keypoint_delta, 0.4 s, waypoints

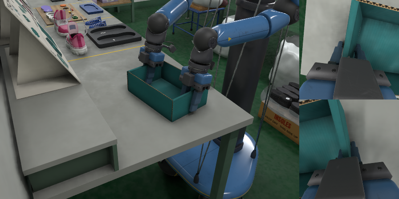R -10 540 938, -18 97 -13, -62 -1 78, 13. L 133 531 756, -18 97 -17, -63 2 77, 37. Base. Camera 558, 0 56 83, 100 0 0

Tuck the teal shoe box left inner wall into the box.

R501507500490499506499498495 L504500493513501484489501514 B500500500
